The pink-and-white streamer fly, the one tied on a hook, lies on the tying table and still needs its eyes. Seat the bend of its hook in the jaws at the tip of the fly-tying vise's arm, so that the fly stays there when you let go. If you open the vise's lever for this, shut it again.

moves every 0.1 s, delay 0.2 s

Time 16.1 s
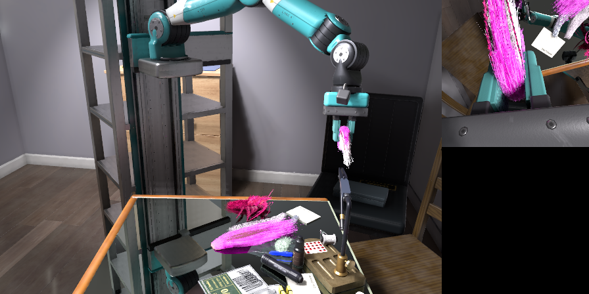C520 R576571457496598480402500520018e528483512

R499510494
R498520490499500500500
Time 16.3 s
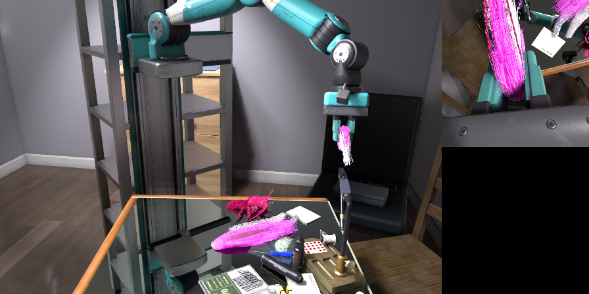C520 R576571457496598480402500520018e528483512

R497522489
R498514492
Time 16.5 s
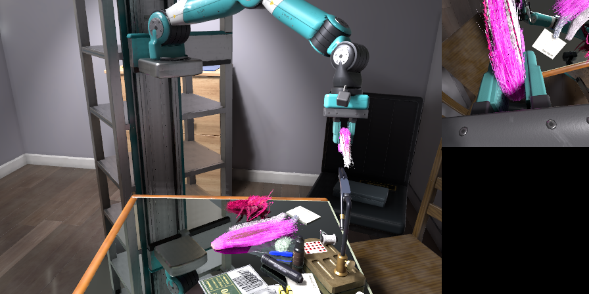C520 R575577455496598480402500520018e528487510

R499511494
R500510498
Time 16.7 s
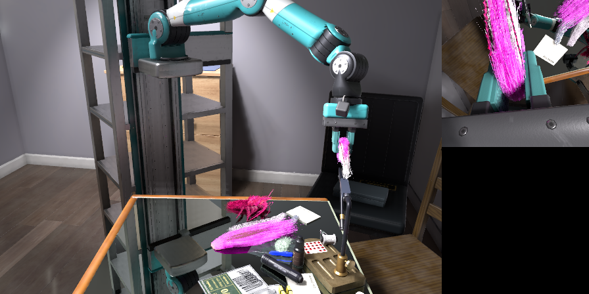C520 R575579453496598479402500520018e528490509

R500509500
R500509500
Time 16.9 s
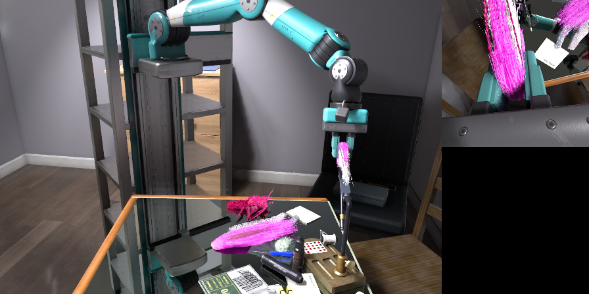C520 R575581453496598479402500520018e529492509

R500506500
hold
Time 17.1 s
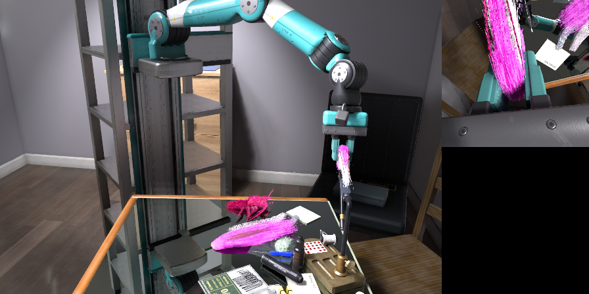C520 R575583453496598479402500520018e529494509

hold
R500502500
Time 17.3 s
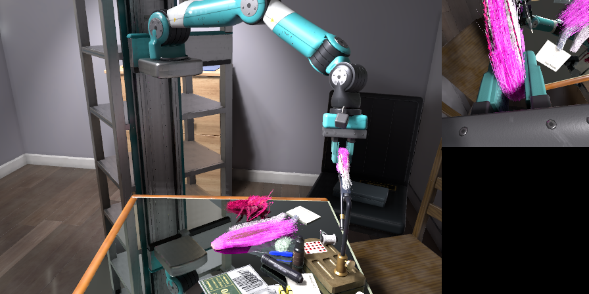C520 R575583453496598479402500520018e529494509

R500504500
R500505500
R500503500
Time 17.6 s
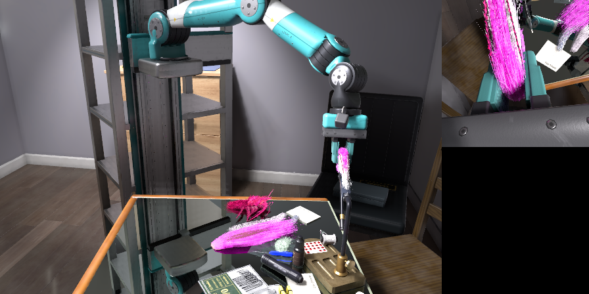C520 R575584453496598479402500520018e529495508

R500502500
hold
